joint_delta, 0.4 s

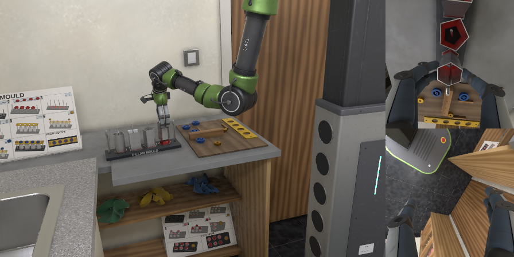R joints -37 -42 129 -4 -109 -2, 179 -159 904, 26 16 -95, 72 62 30, 126, tips 0 -75 146, 12 74 147, -12 74 147. L joints 42 7 100 21 -74 147, 462 515 973, -1 0 -100, 99 15 -1, 38, tips 0 28 145, 12 -28 146, -12 -28 147. Torso joints 757. Base. Camera -814 583 1384, 93 -14 -33, -17 -98 -6

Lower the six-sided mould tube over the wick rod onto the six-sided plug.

Rt500500500i500500500m500500500 L499498492501510497486t500490498i500509498m500509498 B500500500
